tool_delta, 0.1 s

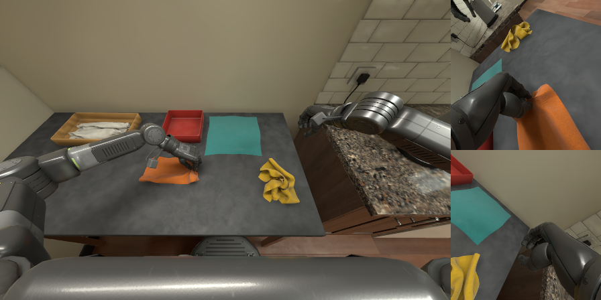R 287 391 388, -2 99 14, -13 -14 98, 22, tips 15 29 124, 21 65 125, 4 65 125, -13 65 122, -28 67 109. L -141 564 332, 0 100 0, -100 0 0, 0, tips 15 -37 124, 21 -51 126, 2 -50 125, -13 -47 122, -28 -49 110. Base. Head 0 53. Camera 593, 0 80 60, 100 0 0

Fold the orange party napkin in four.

R500500500500500500501t500500500i500501501m500500500r500500500l500500500 L499481503500500500500t504464482i498521490m503510495r500500500l500500500 B500500500
